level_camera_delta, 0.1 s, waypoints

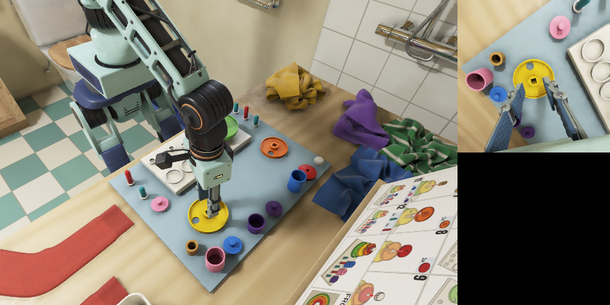R -24 560 358, 0 100 1, -48 -1 88, 40. Base. Camera 634, 3 74 68, 100 -4 0

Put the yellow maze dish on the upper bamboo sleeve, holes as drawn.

R500529500500499500500 B500501500
